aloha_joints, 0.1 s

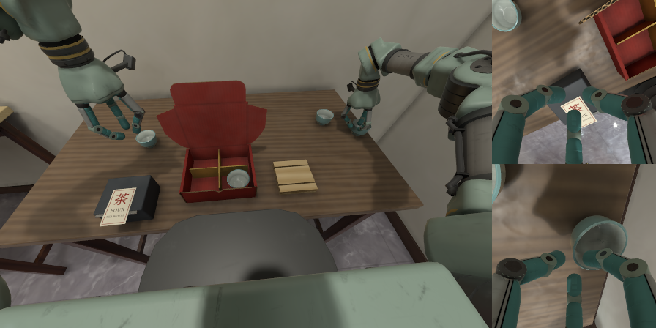R joints 104 40 -124 53 -112 104 -85, 580 -484 59, -13 -24 -96, -45 -85 27, 24, tips 0 -20 147, 17 10 146, -17 10 147. L joints 111 50 -87 110 -117 130 -74, 435 251 221, 0 0 -100, 0 -100 0, 23, tips 0 20 147, 17 -10 146, -17 -10 146. Torso joints 264. Base. Camera 100 -7 491, 60 -5 -80, -9 -100 0
[1.943, 0.870, -1.513, 1.912, -2.044, 2.265, -1.298, 0.16, 0.000, 0.020, 0.147, 0.017, -0.010, 0.146, -0.017, -0.010, 0.146, 1.807, 0.701, -2.165, 0.927, -1.947, 1.810, -1.489, 0.17, 0.000, -0.020, 0.147, 0.017, 0.010, 0.146, -0.017, 0.010, 0.147, 0.264, 0.000, 0.000, 0.000]

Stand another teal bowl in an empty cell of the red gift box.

[1.943, 0.870, -1.513, 1.912, -2.044, 2.266, -1.298, 0.16, 0.000, 0.020, 0.147, 0.017, -0.010, 0.147, -0.017, -0.010, 0.147, 1.787, 0.710, -2.157, 0.935, -1.947, 1.787, -1.472, 0.17, 0.000, -0.019, 0.147, 0.018, 0.010, 0.146, -0.017, 0.010, 0.147, 0.264, 0.000, 0.000, 0.000]
